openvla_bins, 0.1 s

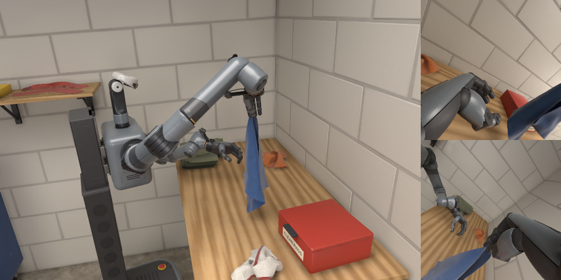R 153 -96 1206, 20 79 58, -3 -59 81, 0, tips 14 43 122, 23 47 124, 6 51 126, -13 47 121. L 109 83 1500, 37 60 -71, -93 19 -32, 33, tips 17 -22 124, 26 -72 124, 6 -71 125, -15 -72 121. Base. Camera 844, -6 -93 -37

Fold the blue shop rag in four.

128 128 128 128 128 128 0 128 128 128 128 128 128 128 128 128 128 128 128 128 132 119 126 128 127 82 128 129 128 128 126 128 128 128 128 128 128 128 128 128 128
